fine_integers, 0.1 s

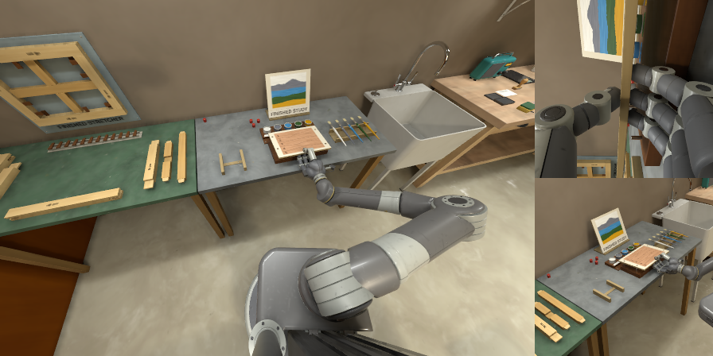R 687 -33 76, 96 27 -3, -3 -1 -100, 4, tips 0 -13 172, 30 14 176, 0 14 176, -30 14 176. Base. Camera 13 158 776, 58 1 -81, 2 -100 0
68729,-3288,7636,-13493,10266,-9923,358,0,-1259,17201,3034,1437,17579,0,1428,17563,-3034,1423,17584,0,0,0

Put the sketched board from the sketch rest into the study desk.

68736,-3296,7324,-13492,10266,-9922,0,0,2140,14901,3034,-263,16979,0,-251,16924,-3034,-277,16984,-2,0,3
